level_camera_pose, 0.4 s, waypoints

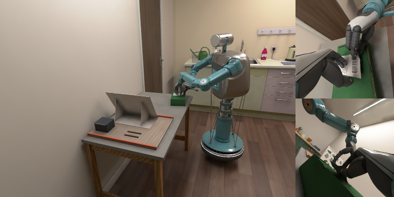R 340 670 1845, -63 51 -58, -38 -86 -35, 0, tips 15 41 124, 17 52 125, 6 45 63. L 297 672 1808, 1 98 -21, 43 -19 -88, 44, tips 15 -17 124, 21 -76 125, 4 -76 125. Base. Camera 771, -2 37 93, 100 6 0
R585668711437551442462414465000t500500500i500500500m500500500 L574668702501598479543481412044t500500500i500500500m500500500 B500500500

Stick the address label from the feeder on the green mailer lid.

Rt502510496i502490496 L574672702501598479543481412044i500499500
